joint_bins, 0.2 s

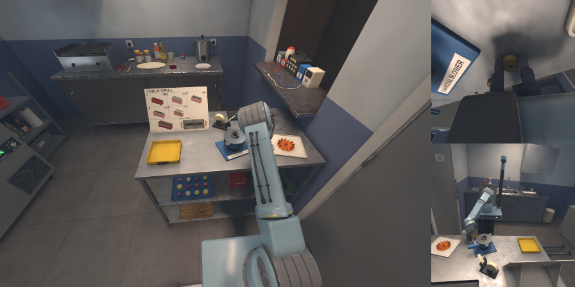R joints -4 58 -30 89 26 50 -39, 620 -141 877, 1 0 -100, -30 -95 0, 24. Torso joints 591. Base. Head -6 44. Camera 21 177 1582, 71 -7 -70, -10 -100 0

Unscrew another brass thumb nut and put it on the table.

128 128 128 128 128 128 128 121 128 128 128 128 128 128
